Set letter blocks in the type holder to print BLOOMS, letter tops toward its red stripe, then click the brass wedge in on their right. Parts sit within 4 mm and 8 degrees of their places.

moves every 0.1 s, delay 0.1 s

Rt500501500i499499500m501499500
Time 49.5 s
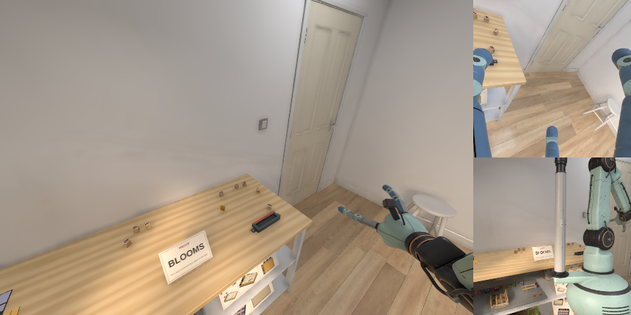C527 R601596348505530595600497495142t500418647i571541647m429541647e548514254

Rt500502500i495497501m505497501
Rt500513504i480489506m520489506
Rt500514504i480489505m520489505
Rt500513503i480489504m520489504
Rt500508501i480488502m520488502
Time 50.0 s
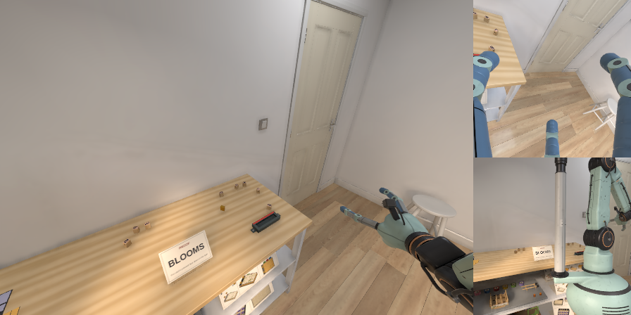C527 R601596348505530595600497495119t500428650i557533651m443533651e548514254

Rt500507500i480488500m520488500
Rt500507500i480489499m520489499
Rt500508499i481489497m519489497
Rt500510498i481489495m519489495
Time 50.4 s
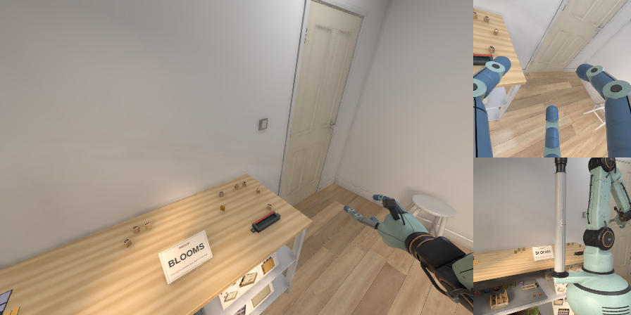C527 R601596348505530595600497495076t500439651i534519652m466519652e548514254

Rt500511498i483490495m517490495
Rt500512497
hold
hold
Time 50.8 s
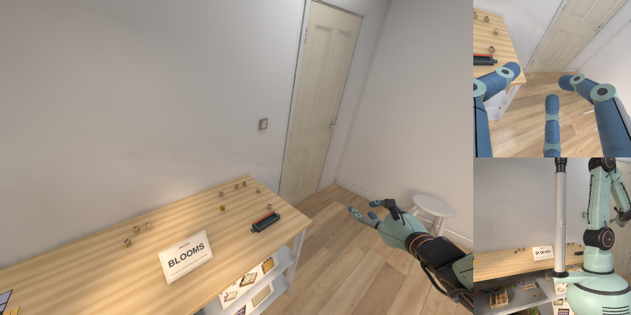C527 R601596348505530595600497495035t500454648i513508647m487508647e548514254

B504499503
B513498511
B527497522
B540496532
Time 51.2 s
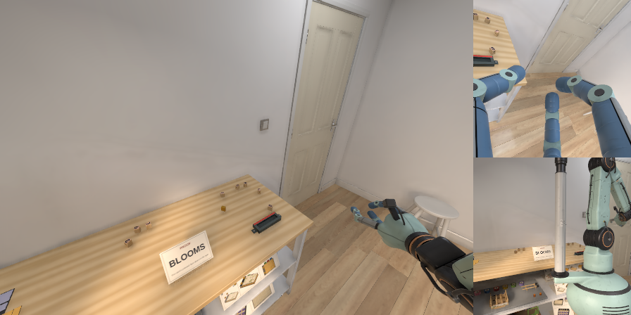C527 R601595349505529595600497495031t500456647i512507647m488507647e548514255

B550495540
B557494546
B561494550
B562494551
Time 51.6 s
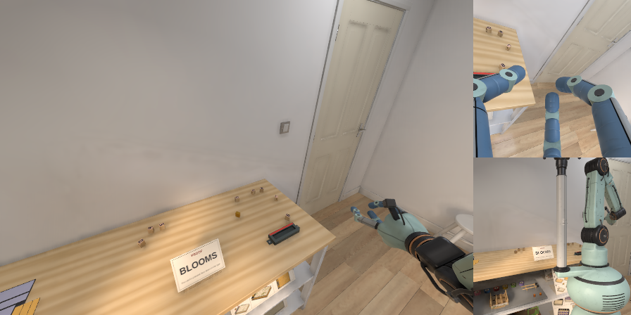C527 R601596348505530595600497495031t500456647i512507647m488507647e547514258

B560494549
B554495544
B547495538
B536496529
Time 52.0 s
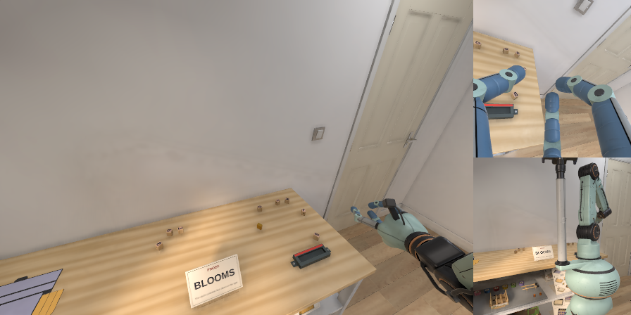C527 R601596348505530595600497495031t500456647i512507647m488507647e548514256

B522497519
B509499509
hold
hold
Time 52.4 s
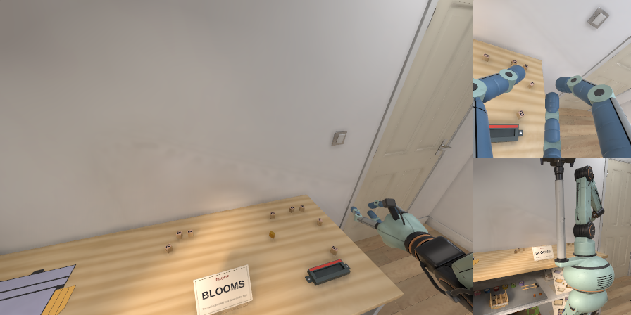C527 R601596348505530595600497495031t500456647i512507647m488507647e548514253

hold
hold
hold
hold
